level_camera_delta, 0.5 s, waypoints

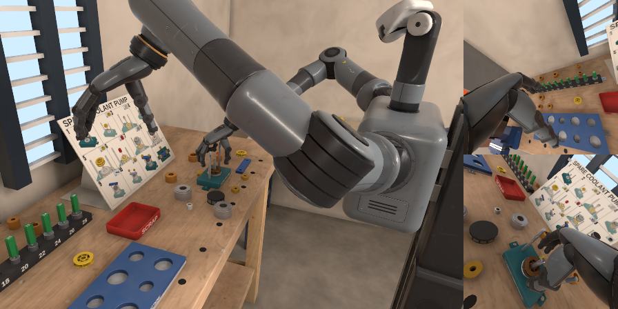R -37 515 1095, 0 100 -1, -98 0 -20, 66, tips 17 5 123, 27 88 125, 6 88 124, -13 40 66. L -198 217 594, 0 100 0, 98 0 20, 96, tips 17 13 122, 29 -106 123, 6 -107 125, -18 -107 121. Base. Camera 588, 2 41 91, 100 -5 0

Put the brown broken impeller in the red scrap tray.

R501505500500500500500t500500500i500500500m500500500r500500500 L501499500500500500500 B500500500
